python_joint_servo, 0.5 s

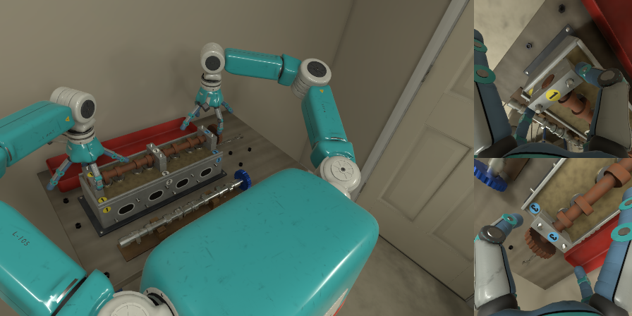R joints 109 61 -83 91 112 -93 54, 493 -225 190, 0 0 -100, 100 -2 0, 102, tips 0 -58 123, 96 0 108, 0 57 123, -96 0 108. L joints 111 50 -89 88 -68 86 57, 502 151 148, 1 0 -100, 100 -2 1, 79, tips 0 47 123, 96 0 108, 0 -46 123, -95 0 110. Torso joints 336. Base. Camera -132 300 732, 52 -57 -64, -66 -74 12
right.servo_j([1.901, 1.067, -1.446, 1.589, 1.959, -1.631, 0.941])
right.gripper.move(0.102)
right.move_thumb(0.000, -0.058, 0.123)
right.move_index(0.096, 0.000, 0.108)
right.move_middle(0.000, 0.057, 0.123)
right.move_ring(-0.096, 0.000, 0.108)
left.servo_j([1.931, 0.868, -1.553, 1.537, -1.182, 1.494, 1.000])
left.gripper.move(0.079)
left.move_thumb(0.000, 0.047, 0.123)
left.move_index(0.096, 0.000, 0.108)
left.move_middle(0.000, -0.046, 0.123)
left.move_ring(-0.095, 0.000, 0.110)
torso.move(0.336)
base.move(0.000, 0.000, 0.000)

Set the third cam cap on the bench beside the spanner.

right.gripper.move(0.086)
right.move_thumb(0.000, -0.053, 0.124)
right.move_index(0.097, 0.000, 0.108)
right.move_middle(0.000, 0.051, 0.123)
right.move_ring(-0.097, 0.000, 0.108)
left.gripper.move(0.060)
left.move_thumb(0.000, 0.032, 0.121)
left.move_index(0.092, 0.000, 0.112)
left.move_middle(0.000, -0.023, 0.119)
left.move_ring(-0.092, 0.000, 0.112)
